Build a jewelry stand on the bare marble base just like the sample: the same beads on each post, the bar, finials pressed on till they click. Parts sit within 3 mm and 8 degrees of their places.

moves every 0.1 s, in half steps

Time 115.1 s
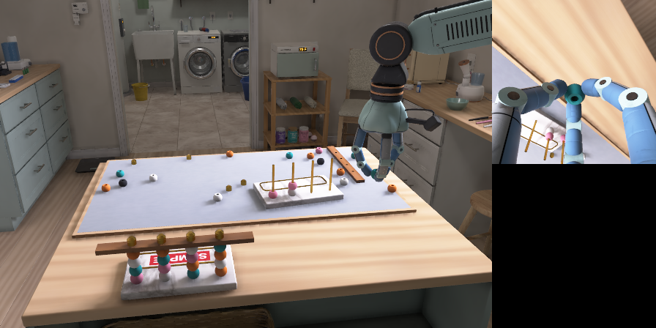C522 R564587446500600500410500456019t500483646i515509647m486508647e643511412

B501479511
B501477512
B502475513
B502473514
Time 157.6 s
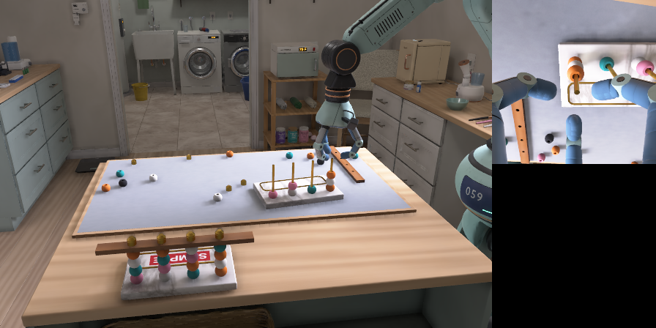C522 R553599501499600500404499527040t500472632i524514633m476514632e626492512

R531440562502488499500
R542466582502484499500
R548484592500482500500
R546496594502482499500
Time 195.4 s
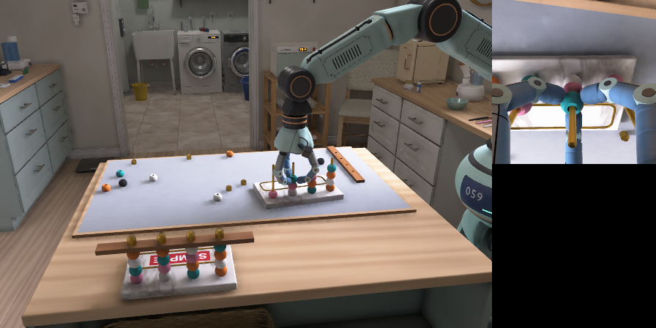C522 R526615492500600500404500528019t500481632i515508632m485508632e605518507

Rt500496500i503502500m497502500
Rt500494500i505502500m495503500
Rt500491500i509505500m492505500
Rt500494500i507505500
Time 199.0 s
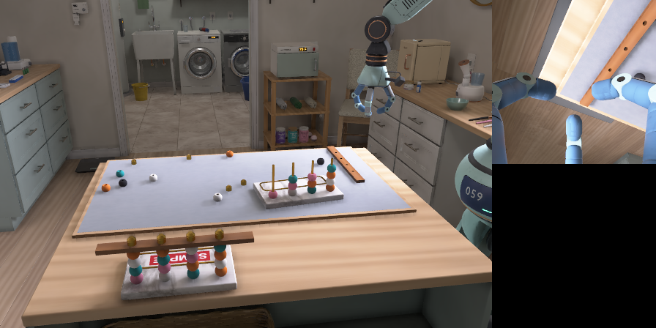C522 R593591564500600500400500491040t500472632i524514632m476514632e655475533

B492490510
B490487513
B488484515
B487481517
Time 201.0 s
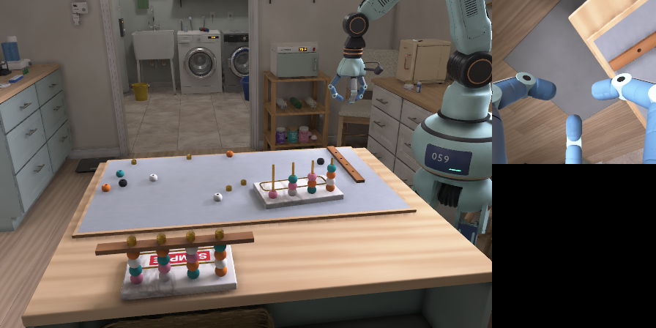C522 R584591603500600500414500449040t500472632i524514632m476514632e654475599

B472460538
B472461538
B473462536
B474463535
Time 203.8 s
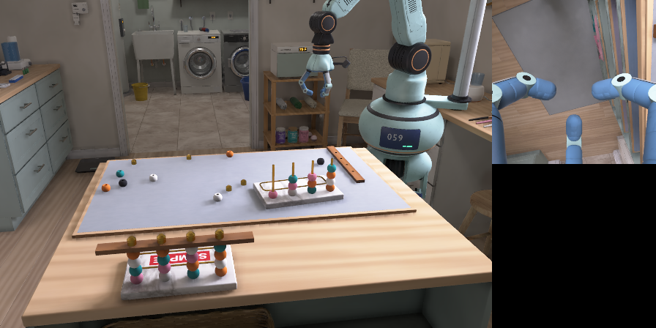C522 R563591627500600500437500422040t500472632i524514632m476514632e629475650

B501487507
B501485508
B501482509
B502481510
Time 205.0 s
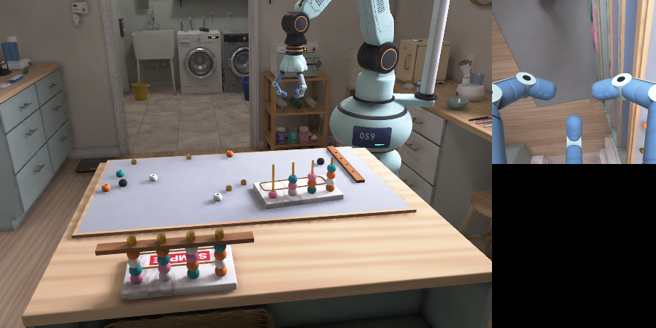C522 R538591623500600500446500416040t500472632i524514632m476514632e602475653

B503468517
B503466518
B503465519
B504463520
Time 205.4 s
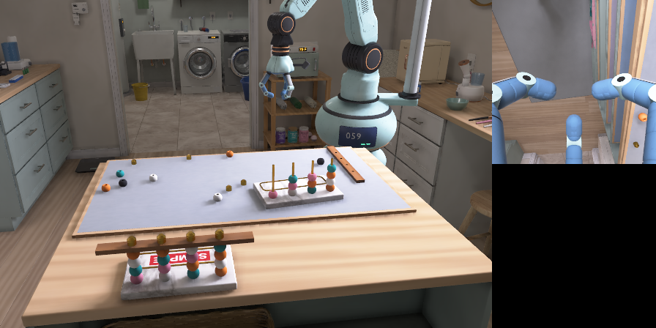C522 R526591620500600500451500413040t500472632i524514632m476514632e588475653

B504463520
B504463520
B503462520
B503461521
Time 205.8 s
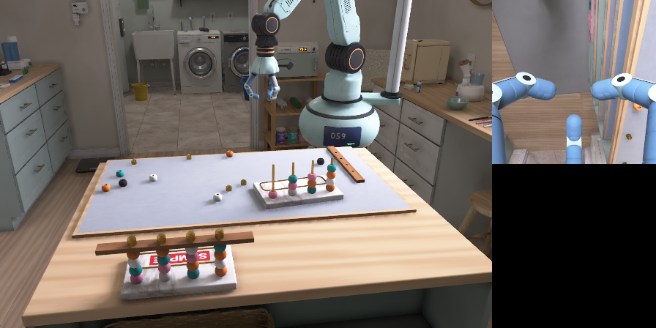C522 R513591616500600500457500410040t500472632i524514632m476514632e572475653

B504461521
B504460521
B504461521
B504461522
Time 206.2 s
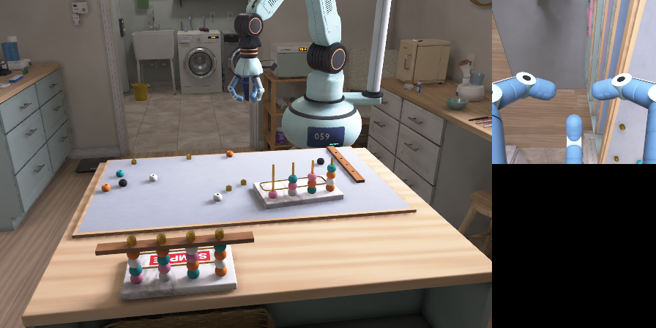C522 R499591610500600500463500407040t500472632i524514632m476514632e556475651

B504460522
B504460521
B504460521
B504460521
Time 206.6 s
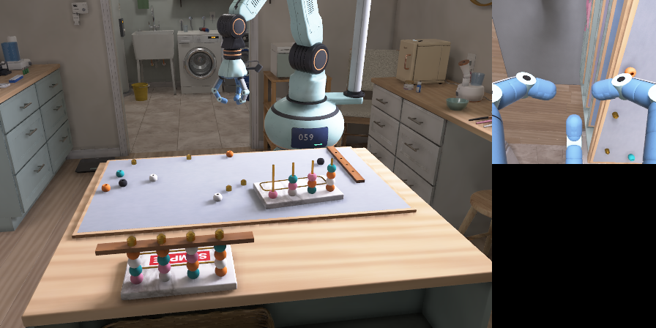C522 R485591604500600500469500405040t500472632i524514632m476514632e540475648

B504461521
B503461521
B503462521
B504463520
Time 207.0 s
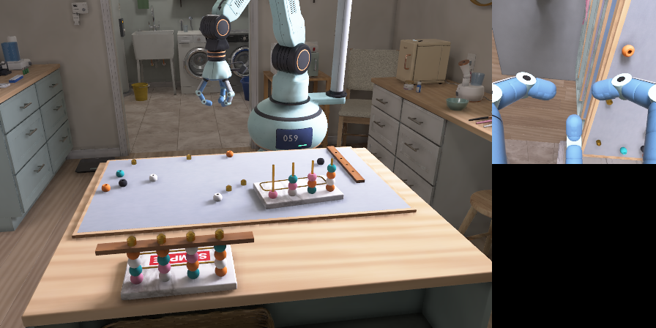C522 R473591597500600500475500403040t500472632i524514632m476514632e524475645

B504463519
B503465519
B503466519
B503466518
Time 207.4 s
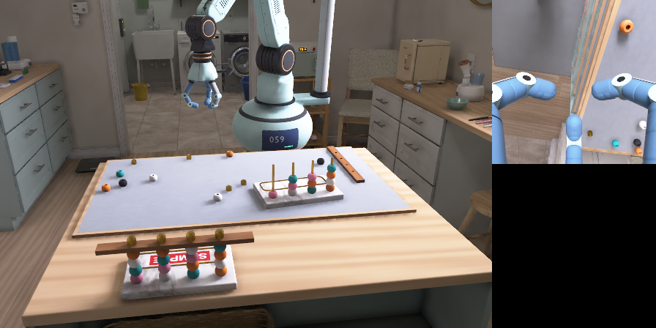C522 R462591590500600500481500402040t500472632i524514632m476514632e510475641

B503468517
B503469517
B503470516
B503471515
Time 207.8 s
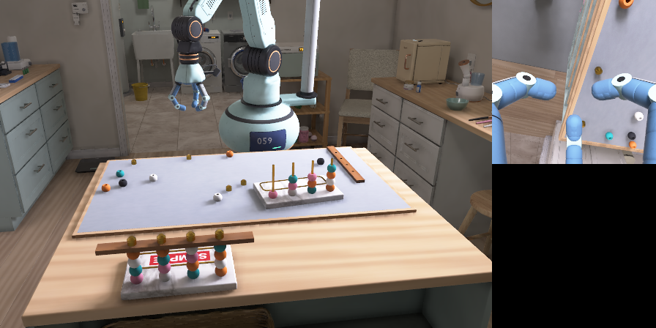C522 R452591583500600500486500401040t500472632i524514632m476514632e498475636

B502473514
B502475514
B502477513
B502479511
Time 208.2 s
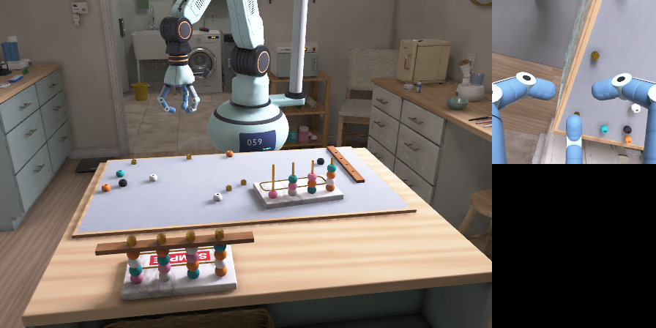C522 R445591577500600500490500401040t500472632i524514632m476514632e488475632

B502480510
B502482510
B501484509
B501486508
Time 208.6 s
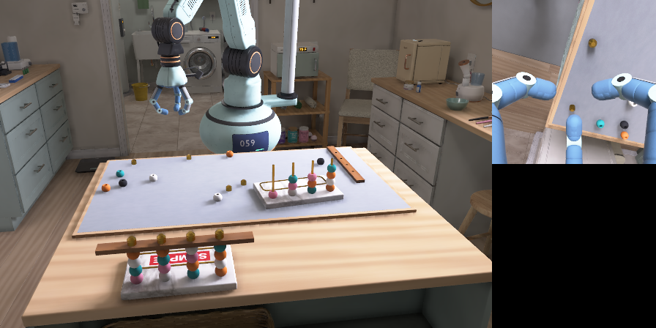C522 R440591573500600500493500400040t500472632i524514632m476514632e482475629

B501487507
B501489506
B501491504
B500494503
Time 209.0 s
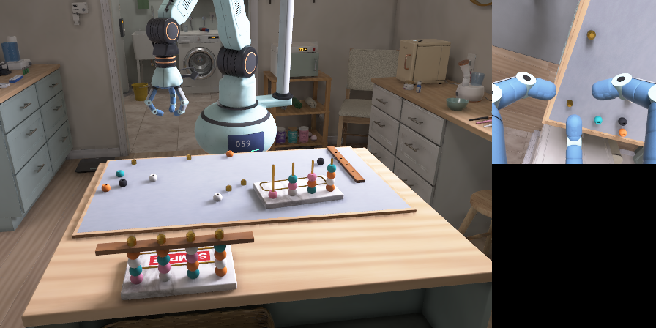C522 R437591571500600500494500400040t500472632i524514632m476514632e478475627

B500496502
hold
hold
hold
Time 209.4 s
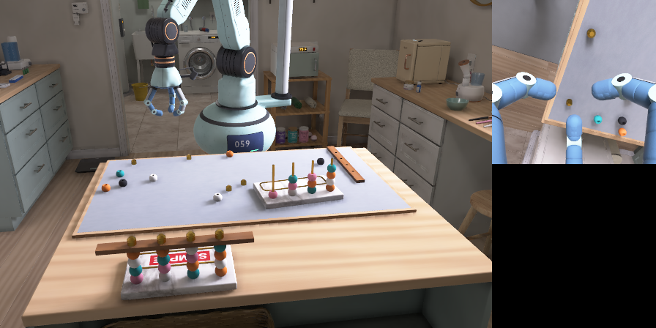C522 R437591570500600500494500400040t500472632i524514632m476514632e477475627

hold
hold
hold
R526510500
R553522499
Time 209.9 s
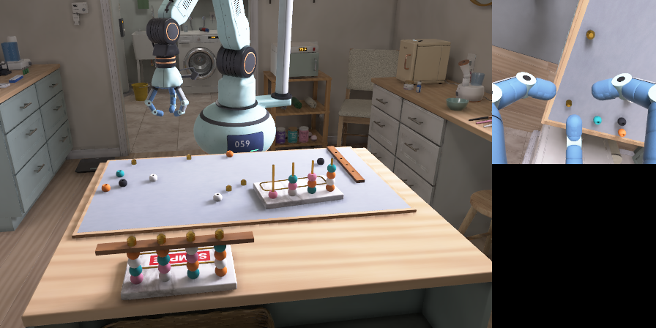C522 R439592570500600500494500400040t500472632i524514632m476514632e477475627

R574530500
R585536501
R594540502
R595540501
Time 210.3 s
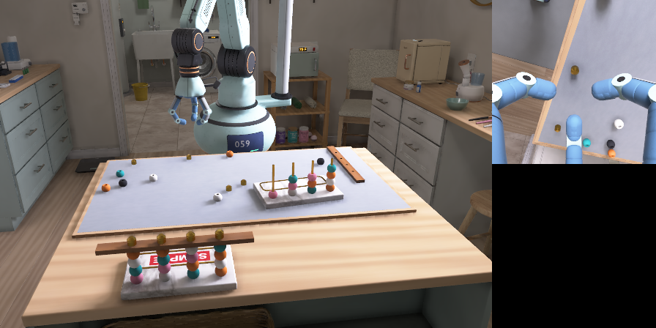C522 R457599571499600500494500400040t500472632i524514632m476514632e482474626

R595538501
R595540501
R587546500500500497500
R572550501
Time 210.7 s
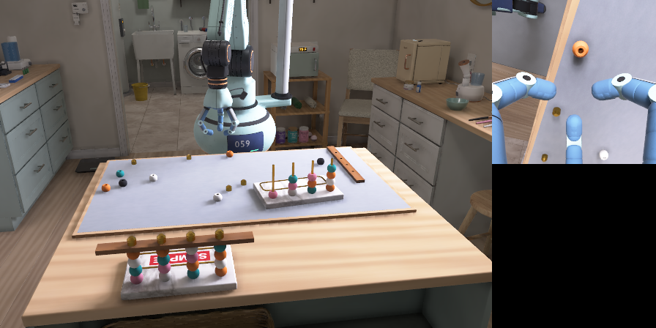C522 R477609571499600500494500400040t500472632i524514632m476514632e487476621

R547552501
R523548500
R507528499
hold
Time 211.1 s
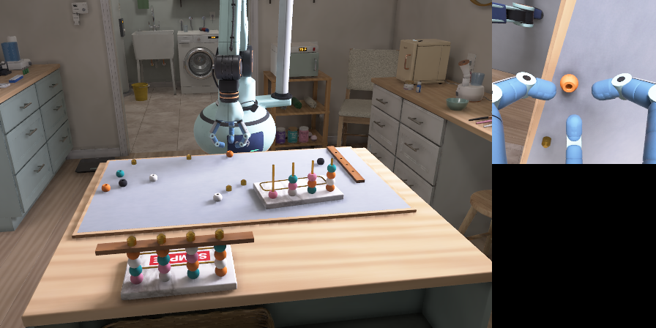C522 R484618571500600500494500400040t500472632i524514632m476514632e489480613

hold
R498516507
R496532508
R497538505
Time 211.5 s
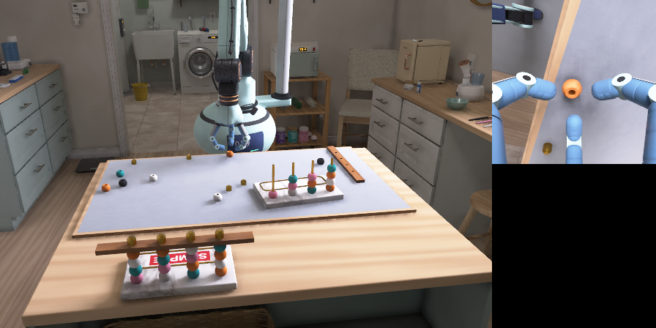C522 R484621572500600500494500400040t500472632i524514632m476514632e488481611

R498534501
R500526500
R500516500
hold
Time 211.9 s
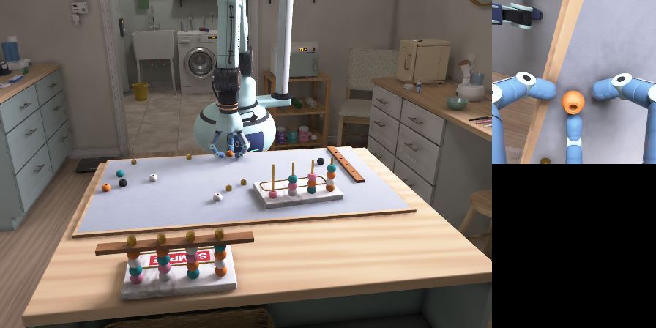C522 R484627572500600500494500400040t500472632i524514632m476514632e488484605

hold
hold
Rt500506500i496498500m504498500
hold
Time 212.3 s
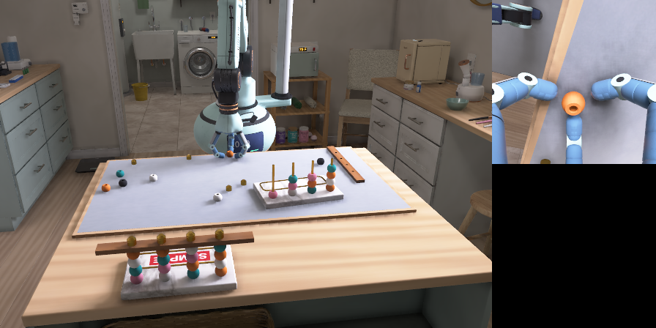C522 R484627572500600500494500400036t500475632i523513632m478513632e488484605

Ri496498500m504498500
Rt500503500i496498500m504498500
Ri496498500m504498500
Rt500502500i496497500m504498500
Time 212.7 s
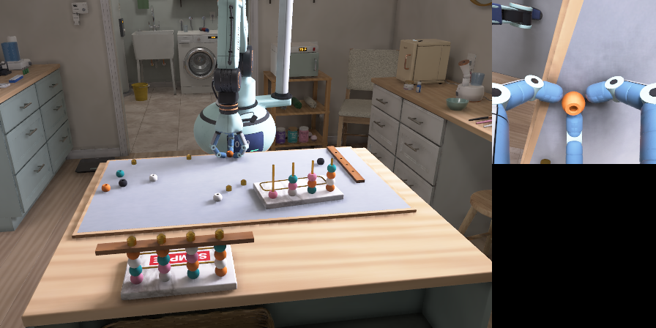C522 R484627572500600500494500400026t500479632i518511632m482511632e488484605

Rt500503500i496497500m504497500
Rt500504500i496497500m504497500
Rt500504500i496498500m504497500
Rt500499500i499500500m501500500
Rt500501498i497498497m503498497
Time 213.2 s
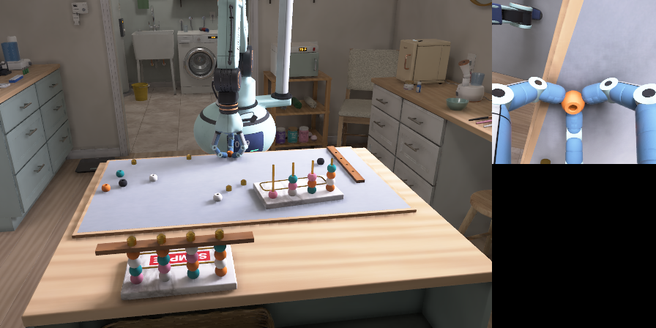C522 R484627572500600500494500400020t500481633i515509633m485509633e488484605

hold
Rt500503499i496498498m504498498
Rt500503499m503498499
R500492497
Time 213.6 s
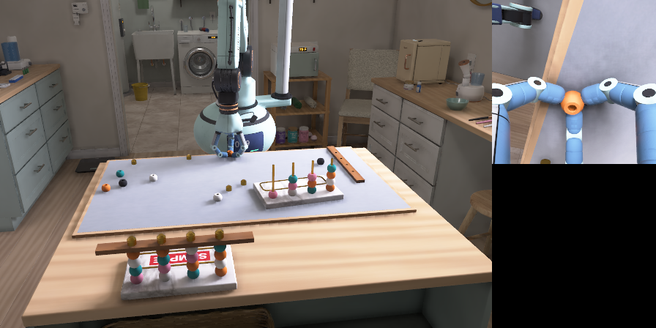C522 R484627572500600500494500400019t500481632i514508632m486508632e488484605

R504474492
R513462477499498498500
R525460457499494498500
R536462436500492500500
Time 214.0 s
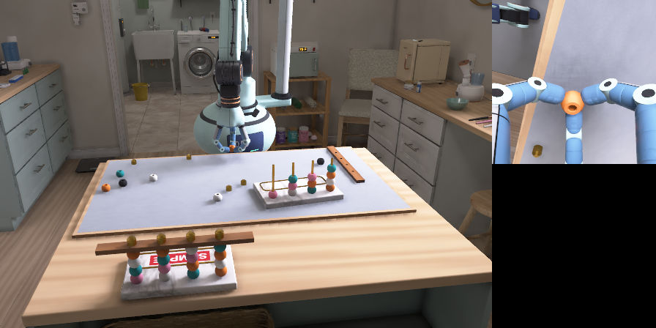C522 R486620567501600499496499400019t500481632i514508632m486508632e489482610

R542466418500492500500
R546470413500492500500
R547472412500492500500
R547472412500490500500
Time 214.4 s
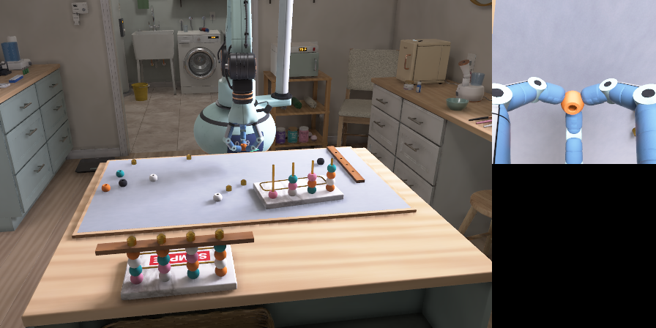C522 R496613548500600500502500400019t500481632i514508632m486508632e494484605

R549472410499490498500i497497498
R549472410499490498500
R547470412500490500500
R546470413500492500500
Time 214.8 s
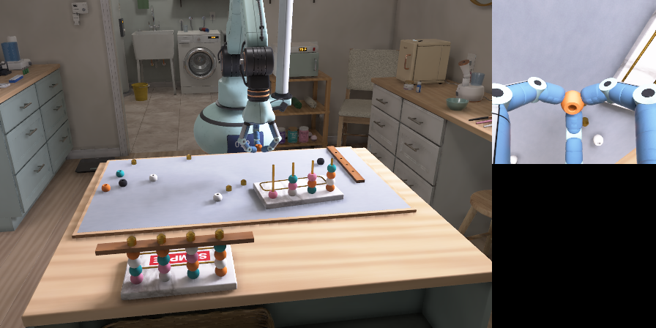C522 R507607529500600500510500401019t500481632i514508632m486508632e498491597

R546472413499492498500
R547472412497490500500
R547472412497490500500
R546474413499490498500
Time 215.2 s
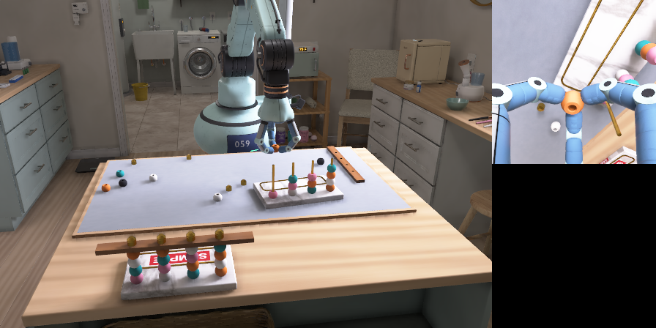C522 R517600509500600500517500401019t500481632i514508632m486508632e503501587

R542474418499492498500
R537476427497492500500
R531482442497494500500
R520490464
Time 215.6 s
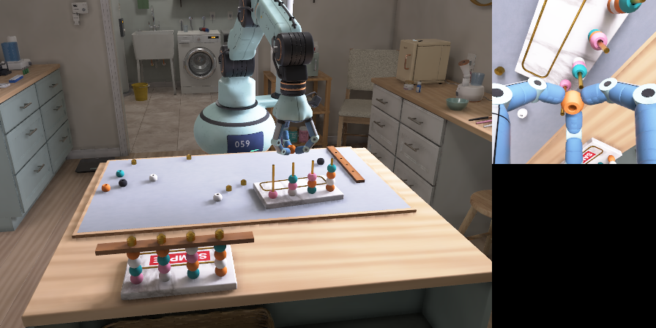C522 R525595493500600500523500403019t500481632i514508632m486508632e507516577

R508496484500498500500
hold
R500500500
hold
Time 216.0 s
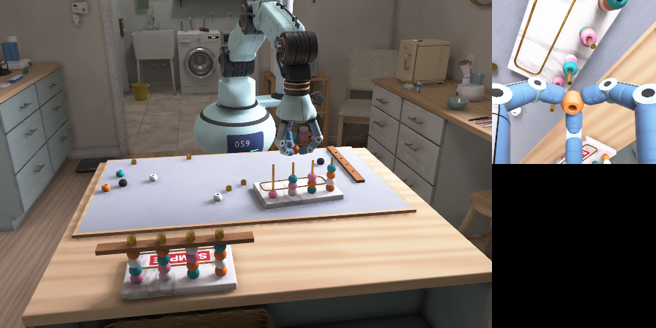C522 R527595491500600500524500403019t500481632i514508632m486508632e508519575

R498506501
R497518505
R497524505
R498520501
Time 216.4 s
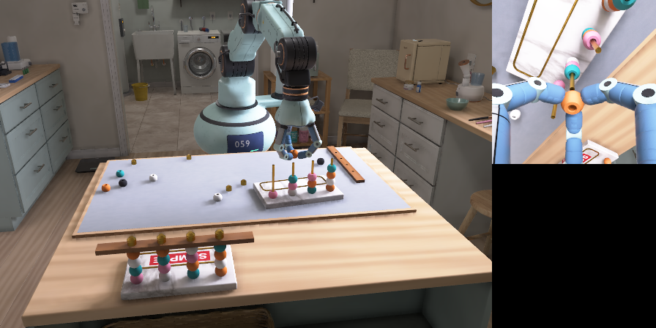C522 R526598492500600500524500403019t500481632i514508632m486508632e507519575

R500516500
R500514500
R500512500
R500514500
